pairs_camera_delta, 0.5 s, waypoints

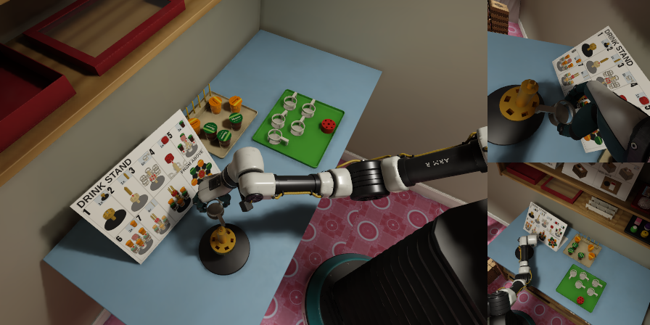R -90 133 861, 0 54 84, -99 11 -7, 48, tips 15 15 124, 24 78 125, 6 78 125, -10 42 56, -22 42 51. Base. Camera 1745, 0 -54 -84

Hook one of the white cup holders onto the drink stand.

position x=-11 y=+18 z=-2 rotation rx=+0.4 ry=+0.8 rz=+1.6 grip=-15 thumb thumb_x=+2 thumb_y=+22 thumb_z=-4 index index_x=-1 index_y=-11 index_z=-1 middle middle_x=+0 middle_y=-11 middle_z=-2 ring ring_x=+0 ring_y=+0 ring_z=+0 little little_x=+0 little_y=+0 little_z=+0 | base forward=+0 left=+0 turn_left=+0.0
